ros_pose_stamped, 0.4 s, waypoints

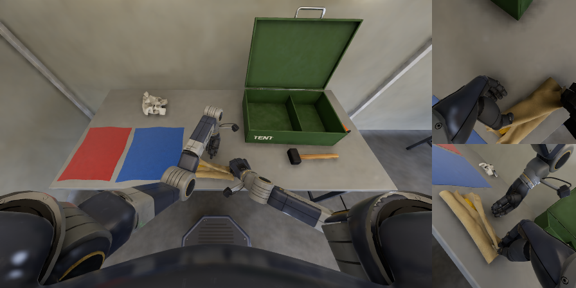R 366 -82 50, 16 6 -98, 93 33 17, 0, tips 13 41 125, 20 52 126, 3 48 126, -12 47 122, -28 49 109. L 462 16 44, -68 19 -71, -68 19 71, 41, tips 15 -19 124, 21 -75 125, 4 -75 125, -13 -76 122, -28 -77 110. Base. Head 0 57. Camera 103 -1 705, 54 0 -84, 0 -100 0
right_pose: {position: {x: 0.3659, y: -0.0818, z: 0.0499}, orientation: {x: 0.575, y: 0.814, z: 0.072, w: 0.049}}
right_gripper: {position: 0.0000}
right_thumb: {thumb_x: 0.0135, thumb_y: 0.0411, thumb_z: 0.1252}
right_index: {index_x: 0.0200, index_y: 0.0519, index_z: 0.1260}
right_middle: {middle_x: 0.0025, middle_y: 0.0479, middle_z: 0.1262}
right_ring: {ring_x: -0.0125, ring_y: 0.0469, ring_z: 0.1218}
right_little: {little_x: -0.0281, little_y: 0.0489, little_z: 0.1090}
left_pose: {position: {x: 0.4617, y: 0.0156, z: 0.0443}, orientation: {x: 0.557, y: -0.736, z: -0.307, w: 0.230}}
left_gripper: {position: 0.0410}
left_thumb: {thumb_x: 0.0151, thumb_y: -0.0187, thumb_z: 0.1240}
left_index: {index_x: 0.0210, index_y: -0.0747, index_z: 0.1255}
left_middle: {middle_x: 0.0040, middle_y: -0.0748, middle_z: 0.1253}
left_ring: {ring_x: -0.0130, ring_y: -0.0759, ring_z: 0.1220}
left_little: {little_x: -0.0279, little_y: -0.0773, little_z: 0.1095}
base: {forward: 0.0000, left: 0.0000, turn_left: 0.000}
head: {pan: 0.000, tilt: 0.996}

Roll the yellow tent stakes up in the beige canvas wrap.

right_pose: {position: {x: 0.3801, y: -0.0832, z: 0.0676}, orientation: {x: 0.574, y: 0.814, z: 0.072, w: 0.048}}
right_thumb: {thumb_x: 0.0174, thumb_y: 0.0684, thumb_z: 0.1133}
right_index: {index_x: 0.0196, index_y: 0.0342, index_z: 0.1185}
right_middle: {middle_x: 0.0046, middle_y: 0.0402, middle_z: 0.1217}
right_ring: {ring_x: -0.0124, ring_y: 0.0475, ring_z: 0.1218}
right_little: {little_x: -0.0280, little_y: 0.0488, little_z: 0.1090}
left_pose: {position: {x: 0.4670, y: 0.0096, z: 0.0478}, orientation: {x: 0.546, y: -0.738, z: -0.321, w: 0.234}}
left_gripper: {position: 0.0482}
left_thumb: {thumb_x: 0.0151, thumb_y: -0.0152, thumb_z: 0.1240}
left_index: {index_x: 0.0210, index_y: -0.0783, index_z: 0.1255}
left_middle: {middle_x: 0.0039, middle_y: -0.0784, middle_z: 0.1253}
left_ring: {ring_x: -0.0130, ring_y: -0.0793, ring_z: 0.1220}
left_little: {little_x: -0.0279, little_y: -0.0809, little_z: 0.1096}
head: {pan: 0.003, tilt: 0.994}
